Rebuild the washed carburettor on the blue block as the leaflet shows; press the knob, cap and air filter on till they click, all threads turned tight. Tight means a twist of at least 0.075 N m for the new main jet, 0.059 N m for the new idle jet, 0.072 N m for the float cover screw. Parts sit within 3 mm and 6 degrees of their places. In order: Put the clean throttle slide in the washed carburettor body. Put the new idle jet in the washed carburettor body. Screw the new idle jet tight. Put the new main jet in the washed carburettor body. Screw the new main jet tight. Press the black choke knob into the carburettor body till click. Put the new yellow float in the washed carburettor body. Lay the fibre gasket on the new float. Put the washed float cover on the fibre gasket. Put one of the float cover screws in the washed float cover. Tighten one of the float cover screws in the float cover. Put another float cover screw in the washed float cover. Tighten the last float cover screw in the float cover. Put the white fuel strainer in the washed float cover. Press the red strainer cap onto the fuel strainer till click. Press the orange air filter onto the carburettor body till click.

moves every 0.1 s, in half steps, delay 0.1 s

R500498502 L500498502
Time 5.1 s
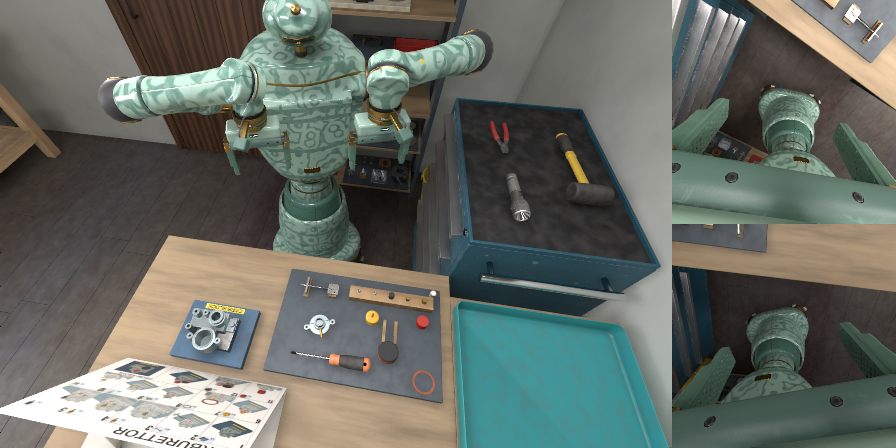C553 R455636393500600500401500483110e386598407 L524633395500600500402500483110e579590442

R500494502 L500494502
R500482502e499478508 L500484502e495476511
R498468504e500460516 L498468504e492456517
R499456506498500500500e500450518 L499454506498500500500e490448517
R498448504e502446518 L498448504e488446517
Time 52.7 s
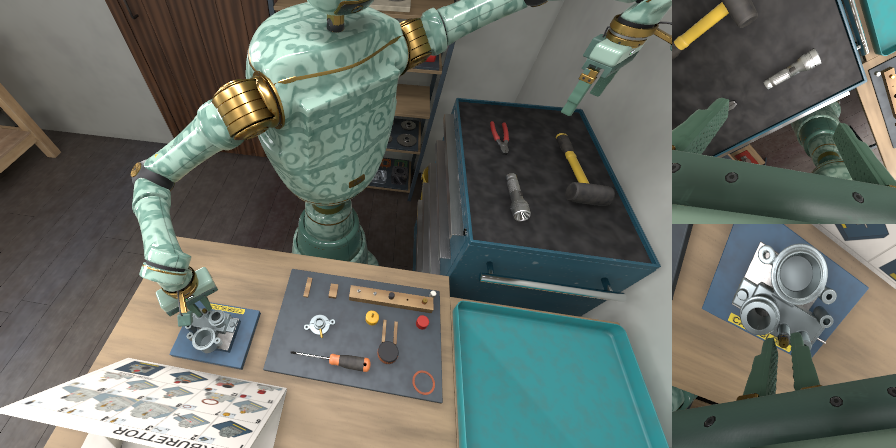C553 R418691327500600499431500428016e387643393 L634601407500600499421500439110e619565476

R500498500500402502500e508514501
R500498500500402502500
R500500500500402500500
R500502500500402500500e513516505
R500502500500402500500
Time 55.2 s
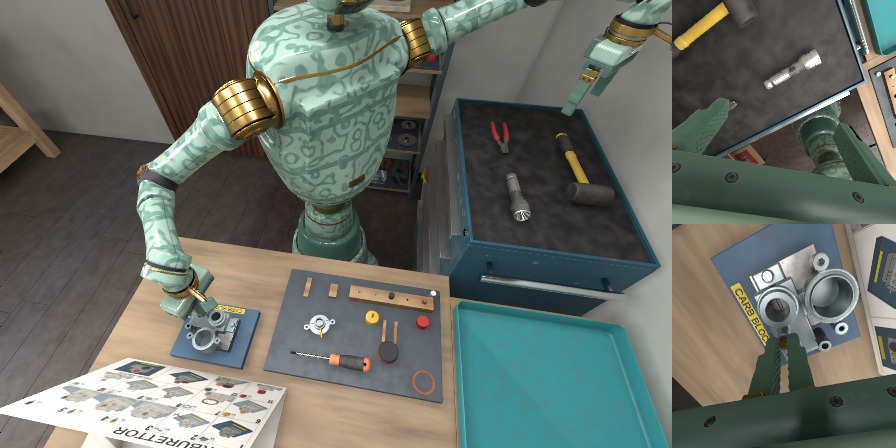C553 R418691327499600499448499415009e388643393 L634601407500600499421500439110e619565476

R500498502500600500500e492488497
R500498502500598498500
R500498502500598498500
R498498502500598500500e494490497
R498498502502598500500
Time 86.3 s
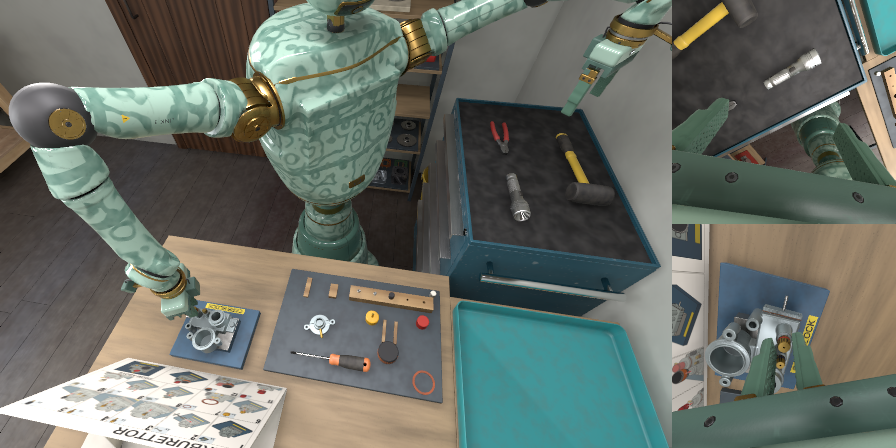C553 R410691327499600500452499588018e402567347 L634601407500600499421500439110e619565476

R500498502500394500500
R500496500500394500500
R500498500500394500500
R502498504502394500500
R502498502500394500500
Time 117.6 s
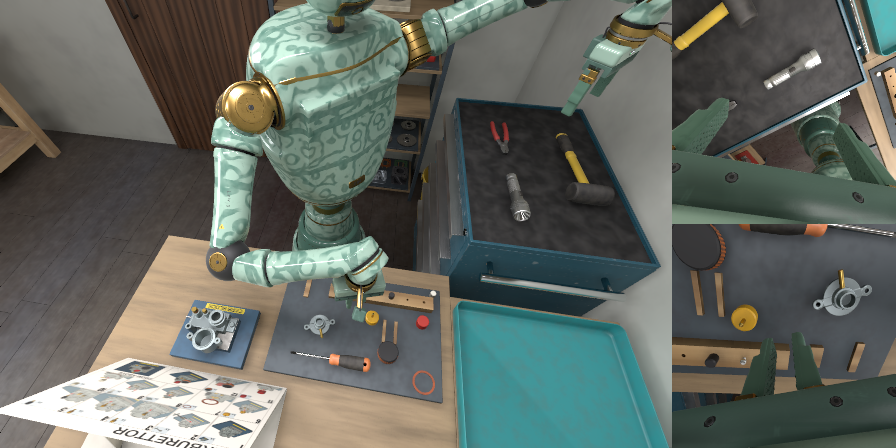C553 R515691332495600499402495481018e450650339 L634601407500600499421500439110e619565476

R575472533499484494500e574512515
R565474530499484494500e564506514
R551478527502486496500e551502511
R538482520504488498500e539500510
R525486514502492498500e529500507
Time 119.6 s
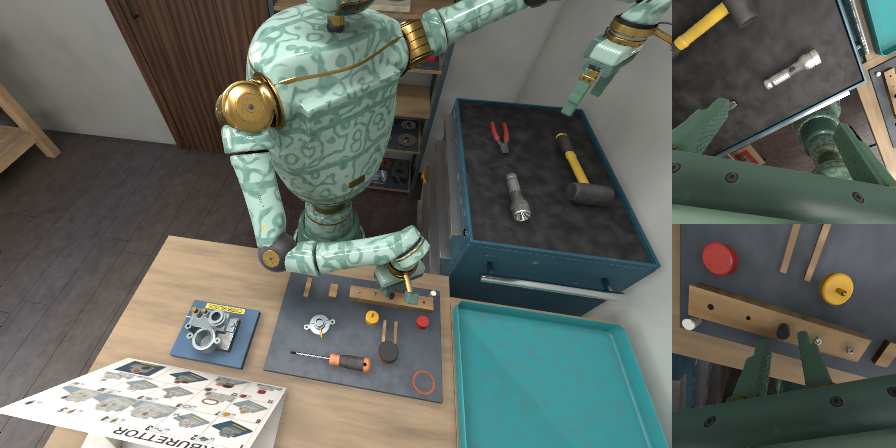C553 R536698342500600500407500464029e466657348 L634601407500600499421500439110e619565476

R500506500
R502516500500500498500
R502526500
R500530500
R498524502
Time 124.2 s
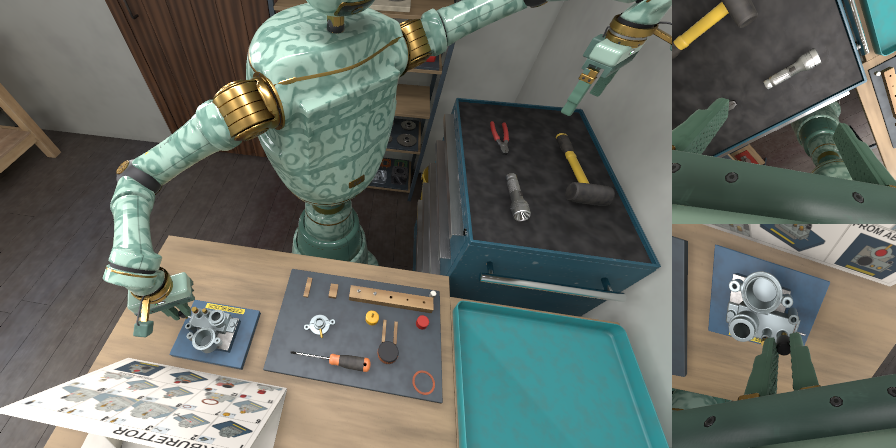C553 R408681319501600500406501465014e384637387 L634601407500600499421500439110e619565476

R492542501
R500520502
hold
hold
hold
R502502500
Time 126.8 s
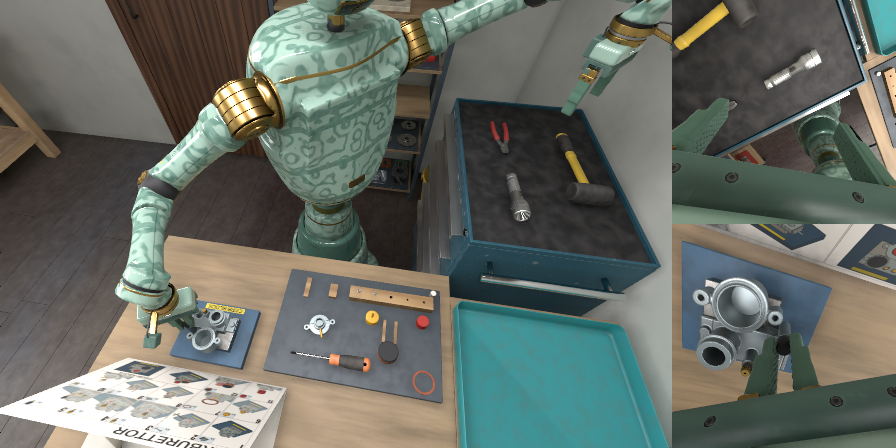C553 R408694318500600500406500465014e390645388 L634601408500600499421499439110e619565476

R500500500
hold
R500500500500500500500
hold
hold
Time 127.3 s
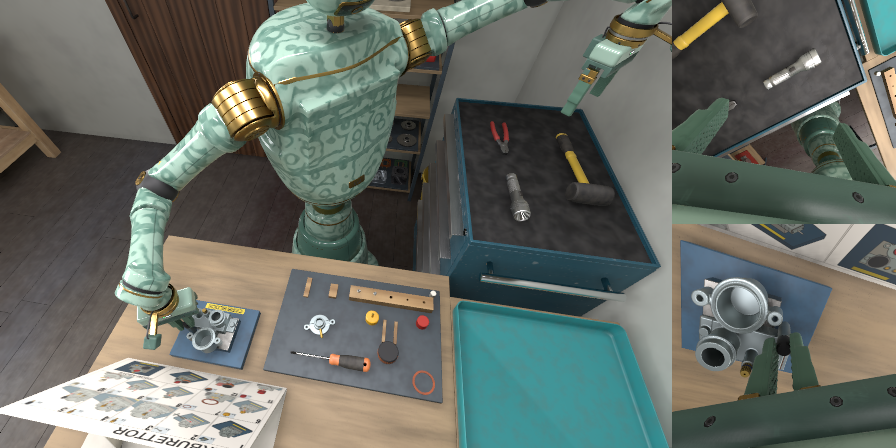C553 R408694318500600500406500465014e389645388 L634601408500600499421500439110e619565476

hold
R500498502
R500496502
R500494502
hold
hold
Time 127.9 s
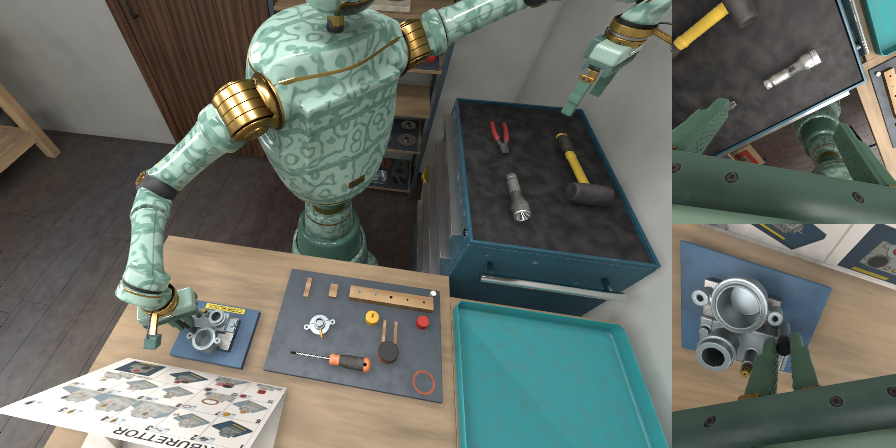C553 R408694318500600500406500465014e389645388 L634601407500600499421500439110e619565476

R500498502
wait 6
R500498500500500500500
R500500500500500500510
hold
hold
hold
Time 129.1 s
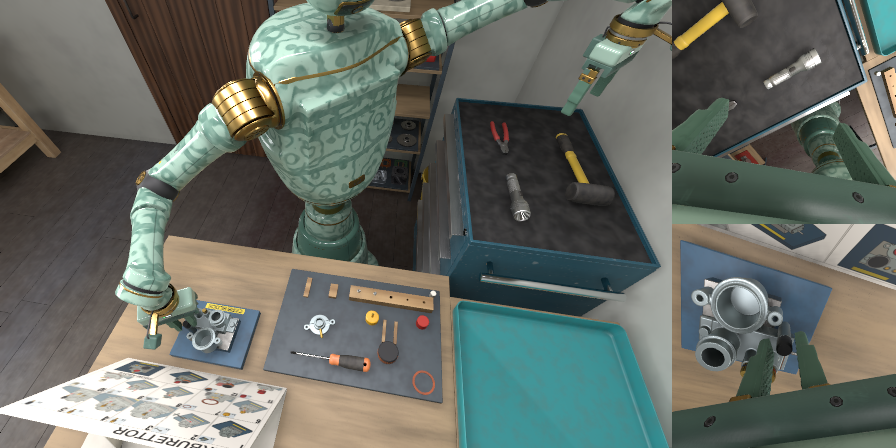C553 R409694318500600500406500465024e389645388 L634601407500600499421500439110e619565476

hold
R500498502
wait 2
R500496500
R500472500
R506448501500500500496
R535442505
R567450506
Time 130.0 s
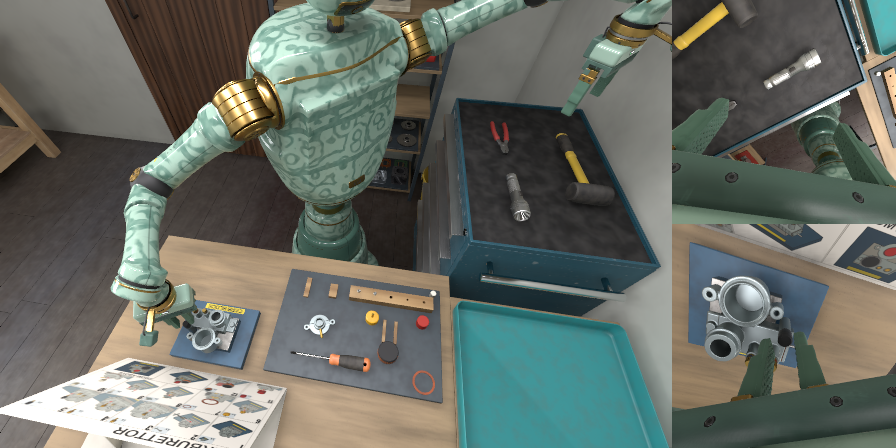C553 R410686319499600500406499466020e385639386 L634601407500600499421500439110e619565476

R589474506e494474456
R601496508e505486449
R605506508502500498500
R605506508
R607506508e521480426
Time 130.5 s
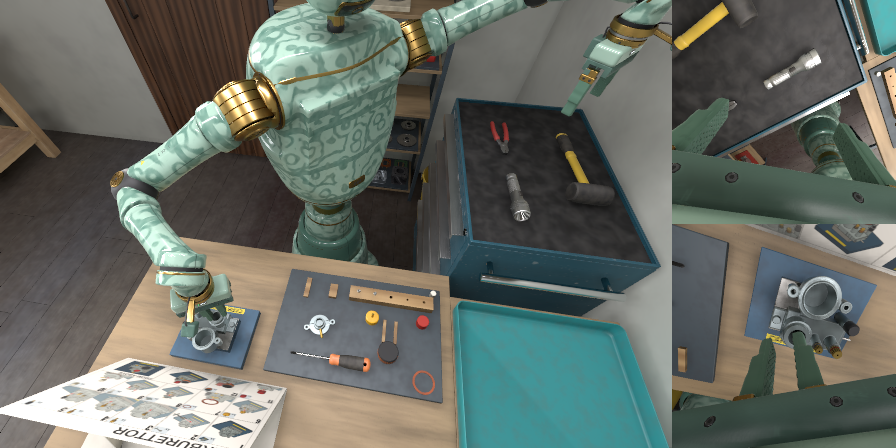C553 R436682321499600501406499466020e386631370 L634601407500600499421500439110e619565476

R607508508500498496500
R605508508e541484420
R601508510e554512433
R603508508e571548449
R605508508e585566460
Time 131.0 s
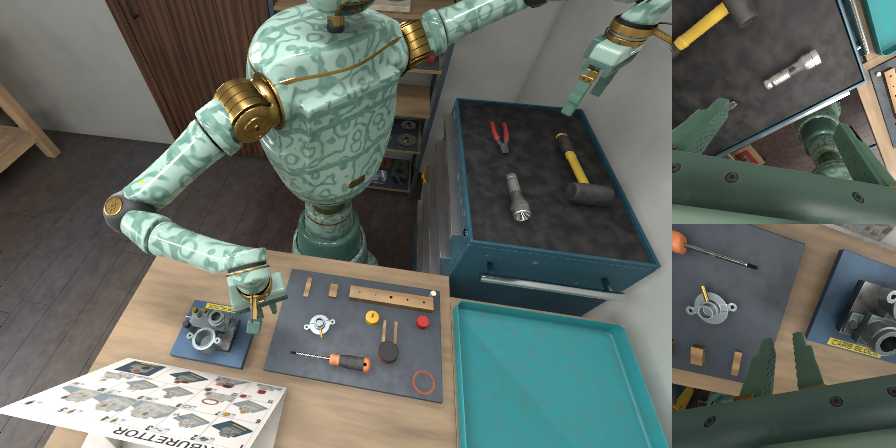C553 R463685323499600500406499465020e400633350 L634601407500600499421500439110e619565476

R607508510e593566465
R607510510500498498500e597558469
R607510510e600548474
R605510510e601538480
R603510510e599532487
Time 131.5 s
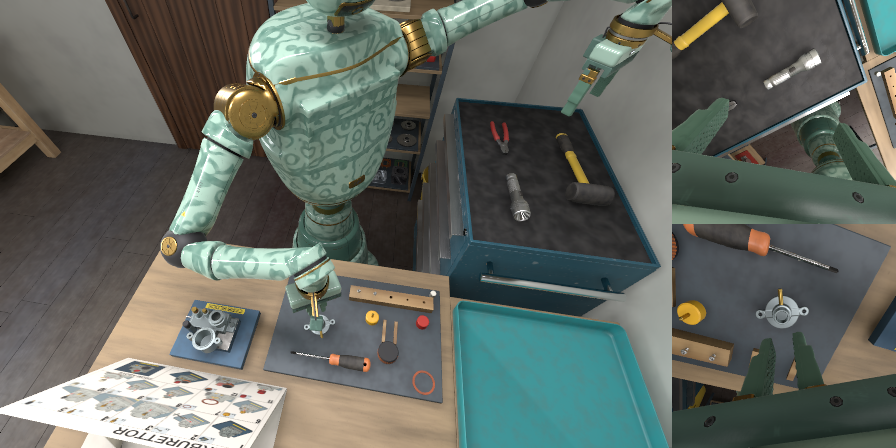C553 R492688325499600501406500465020e427647342 L634601407500600499421500439110e619565476

R603512510e600528493
R603514510e600526500
R597518509
R571528507
R539536504
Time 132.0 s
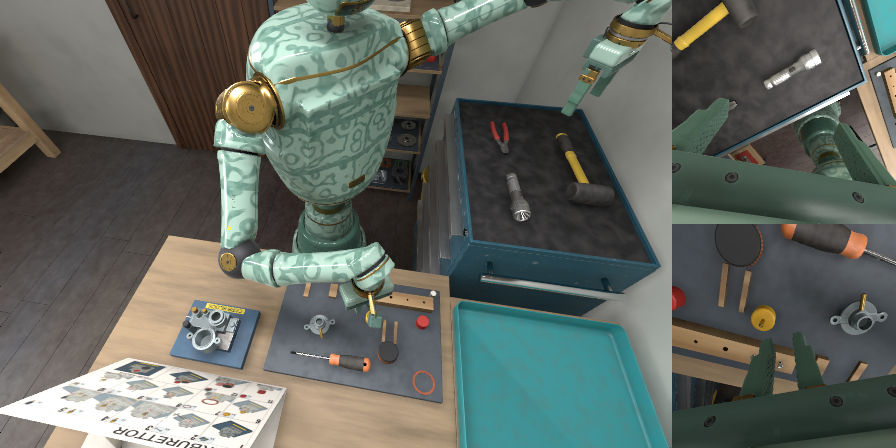C553 R520693328499600500406500465020e452654342 L634601407500600499421500439110e619565476

R514528503
hold
hold
hold
R498510502
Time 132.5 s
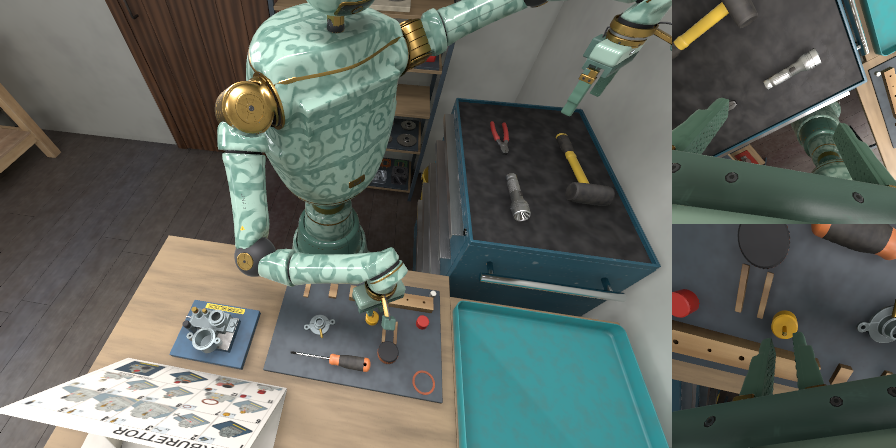C553 R523697328500600500406500465020e454655344 L634601407500600499421500439110e619565476

R496522502
R496530502
R498532500
R500526500
R500516500
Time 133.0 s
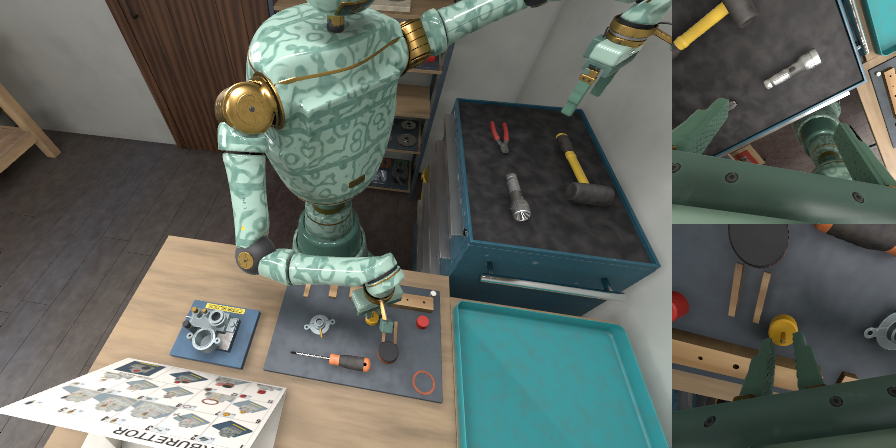C553 R522704328500600500406500465020e454658347 L634601407500600499421500439110e619565476

R500506500
R498504502
hold
R500500500
R500498500500500500480
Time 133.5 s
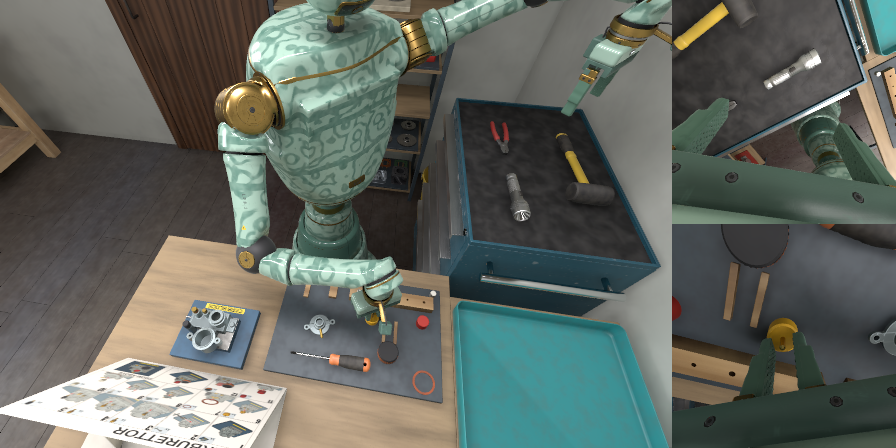C553 R522706329500600500406500465020e453659348 L634601407500600499421500439110e619565476

Re505504506
hold
hold
hold
hold
R500478500
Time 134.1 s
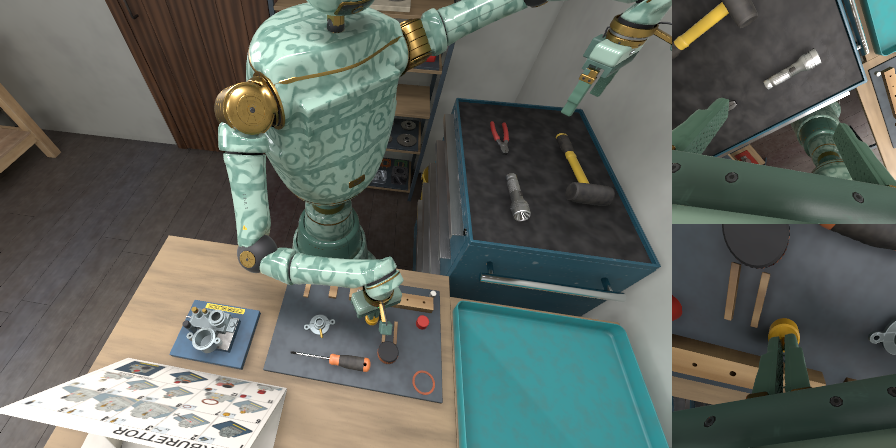C553 R523706328500600500406500465005e454659349 L634601407500600499421500439110e619565476

R498454500
R490430499
R478416496
R449428491
R420448485
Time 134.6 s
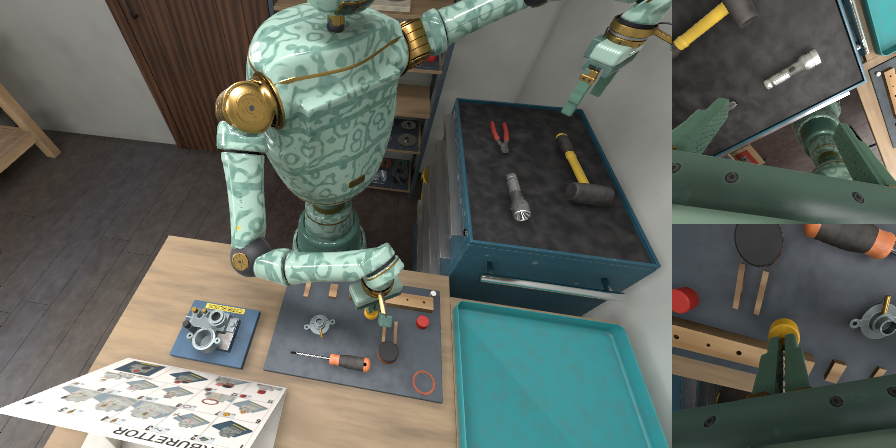C553 R519690328501600499406500465005e448651340 L634601407500600499421499439110e619565476

R404464483e410468486
R398474484e408472501
R398478482e406468507
R398478482e407462511
R398480484e405458519
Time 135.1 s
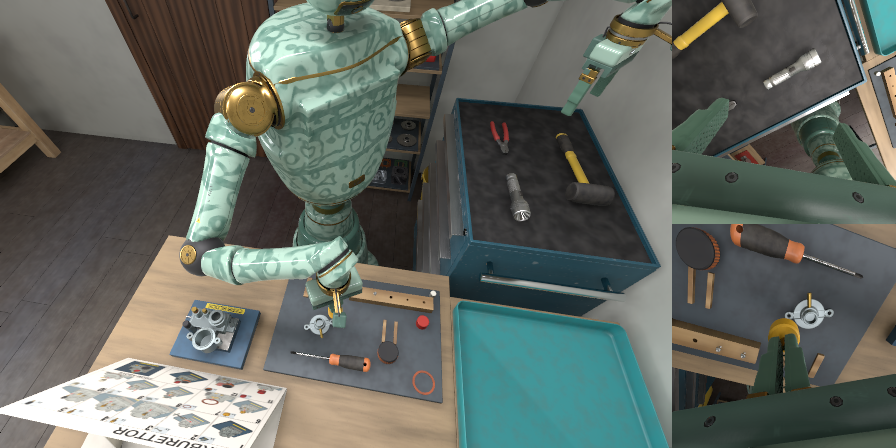C553 R492681323501600500406501465005e421642340 L634601407500600499421499439110e619565476

R398484482e408452525
R396486482e409446531
R394486482e413440536
R398488482e420438542
R400490483e434454548
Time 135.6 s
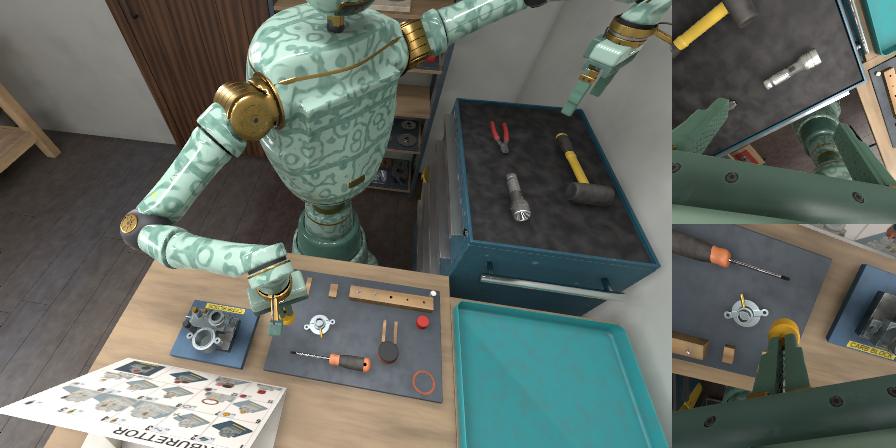C553 R464677318501600500406501465005e397627350 L634601407500600499421499439110e619565476

R400492483e450492561
R396494482e464522568
R394496482498502504500e474530567
R392500484e484528560
R396508484e491530553
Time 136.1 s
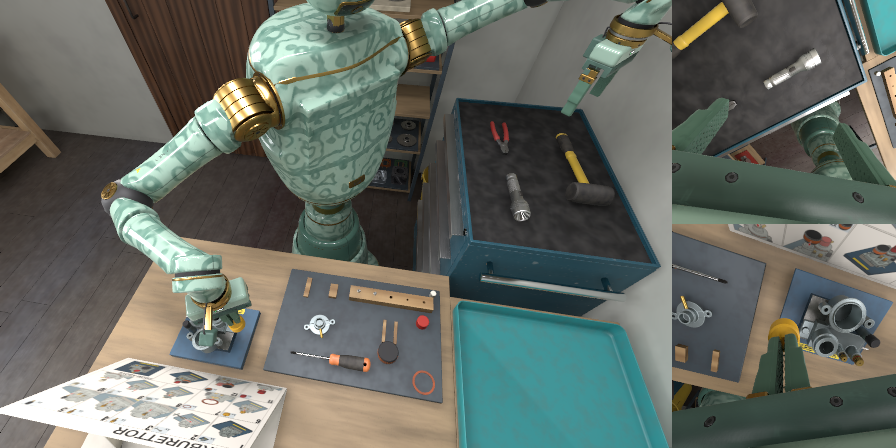C553 R437675314501600500407501464005e387632368 L634601407500600499421499439110e619565476

R404520485e498532542
R439536492e509536529
R474546496e516536519
R494532499e513524509
R500512502
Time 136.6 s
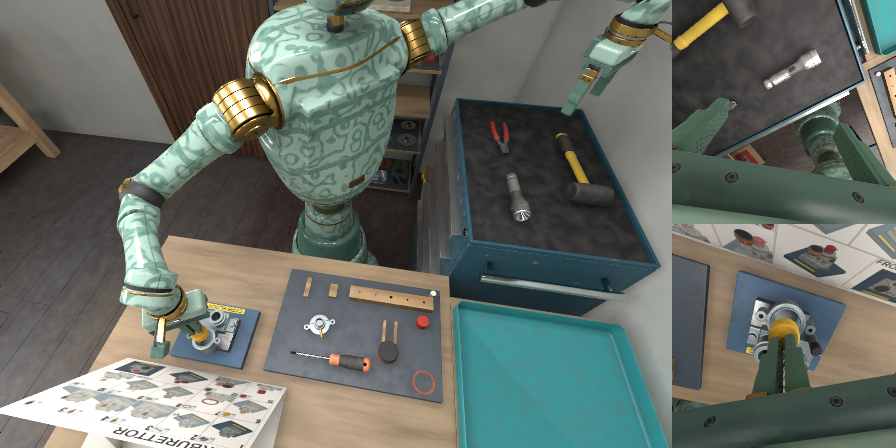C553 R420683311500600500407500465005e389640375 L634601407500600499421500439110e619565476

R500502502
hold
hold
hold
R498526500
R498552500
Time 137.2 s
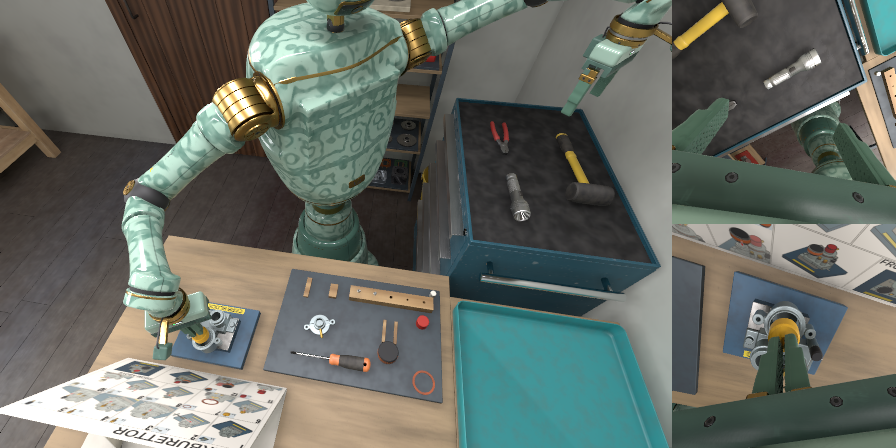C553 R420684311500600500407499465005e390642376 L634601407500600499421500439110e619565476

R498550500
R500536500500500500500e519528508
R500524500
R500512500
R500506502
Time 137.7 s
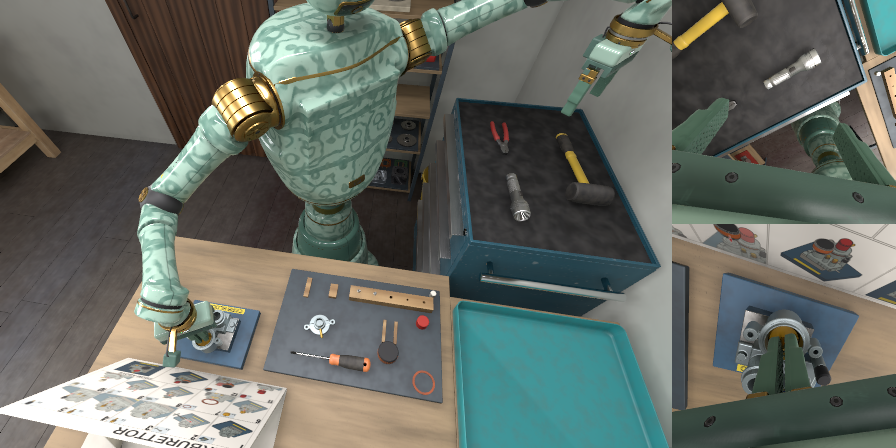C553 R420695310500600500406500465005e394648378 L634601407500600499421500439110e619565476

R500504502
hold
hold
hold
R500498500500500500510
R500498500500500500508
